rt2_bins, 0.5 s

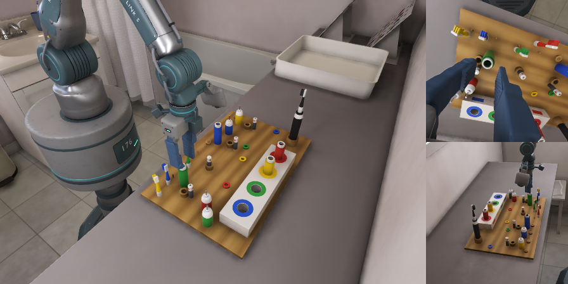R 455 -126 127, 1 1 -100, 30 95 2, 37. Camera 666 -603 616, -21 73 -65, 96 28 0

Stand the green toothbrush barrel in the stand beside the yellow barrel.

0 124 127 124 126 129 128 150
